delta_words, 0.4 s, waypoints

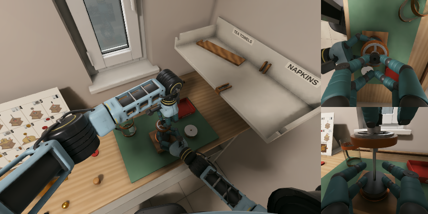R 16 662 337, -63 20 75, 77 0 64, 31, tips 19 -24 131, 19 23 131, -19 24 131, -19 -24 131. L 28 562 351, 0 100 -1, -49 1 87, 15, tips 19 16 130, 19 -15 131, -19 -6 128, -19 6 128. Base. Camera 761, 0 80 60, 100 0 0

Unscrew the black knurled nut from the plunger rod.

R right 1 down 10 near 1 tipnear 1 tipright 1 open 1t500500500i500500500m500507501r500489502 L left 17 down 1 away 11 ccw 63 close 14t500490497i500516493m500508496r500492496 B500500500
